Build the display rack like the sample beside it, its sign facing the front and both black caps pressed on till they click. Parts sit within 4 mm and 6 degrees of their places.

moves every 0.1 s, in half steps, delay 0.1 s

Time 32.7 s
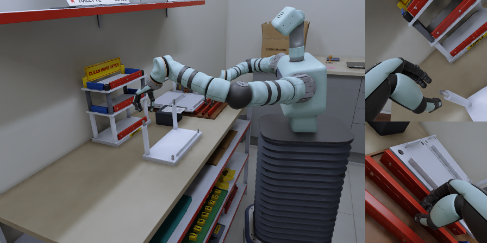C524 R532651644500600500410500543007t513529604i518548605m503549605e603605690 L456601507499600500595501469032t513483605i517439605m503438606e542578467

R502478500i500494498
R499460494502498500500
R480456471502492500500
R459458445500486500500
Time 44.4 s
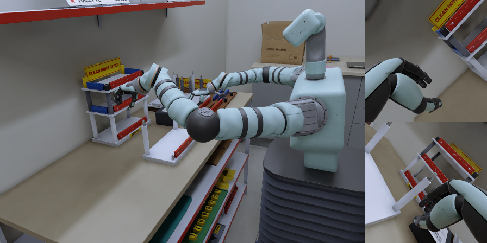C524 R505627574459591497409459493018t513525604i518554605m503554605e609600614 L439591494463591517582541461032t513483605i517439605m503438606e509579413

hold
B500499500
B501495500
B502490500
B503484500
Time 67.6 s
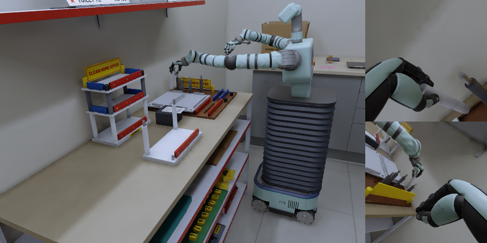C524 R578598771461591487414458471000t511534604i518540605m503541605e678586818 L478620727463591517582541460014t513475604i518450604m504447605e569591661

Rt501497500i501507501m500505500 L525472461498500496500
Rt500488501i502519503m500514501 L535460440497500495500t501488497i499504499m500507497
Rt500482500i502521501m500519500 L544448425495500494500
Ri500522501m500516500 L549444418494502492500
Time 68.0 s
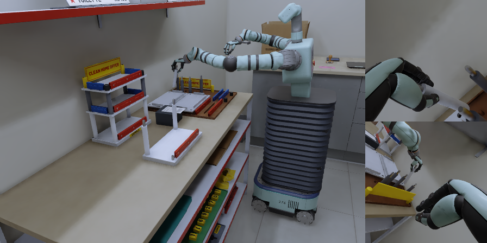C524 R578598771461591487414458471008t511528604i519548607m503549606e678586818 L483613718466593515584538460014t513475604i518450604m504447605e566591647

Rt501491500 L549444418494502492500
Ri499505498 L548446421494500492500
L545446424494500492500e510464430
L535458440496500493500
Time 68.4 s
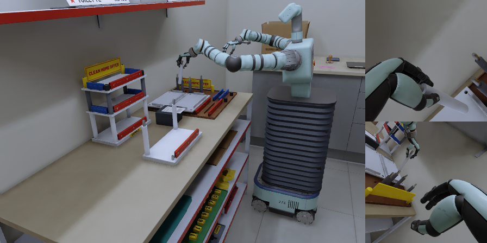C524 R578598771461591487414458471034t512516604i519564606m503561605e678586818 L494602701470595512585532458014t514475604i517449605m504447605e566586627

Ri499499500 L525470461497500495500
Rt501501500i499499500 L513482480
L504492494
hold
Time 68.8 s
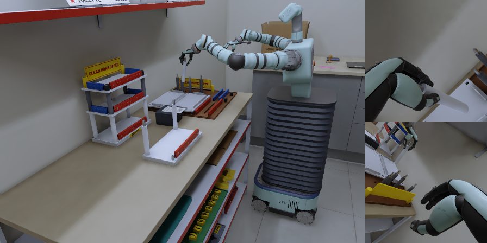C524 R578598771461591487414459471033t512516604i518562606m503561605e678586818 L498597694473596510586529457014t514475604i517449605m504447605e568581618

hold
hold
hold
L502496499
L500496500
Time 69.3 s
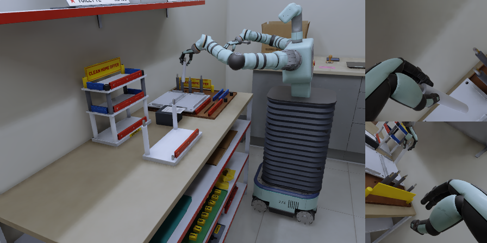C524 R578598771461591487414458471033t513517604i518562605m503561605e678586818 L498597693473596510586528457014t514475604i517449605m504447605e568581618

hold
hold
L502496499
hold
B500502501
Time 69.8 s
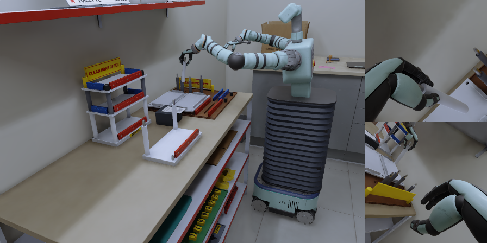C524 R578598771461591487414459471033t513517604i518562605m503561605e678586818 L497597694473596510586528457014t514475604i517449605m504447605e568581618

Lt499488497 B500507502
B499515504
B499523507
B499531509
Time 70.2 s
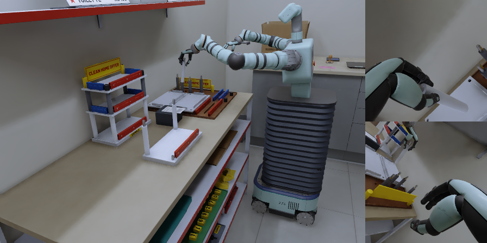C524 R576599767460591486414458471033t513517604i518562605m503561605e676586815 L496597689473596509586528458014t514475604i517449605m504447605e567581614

B498539511
B498545513
B498550515
B497555516
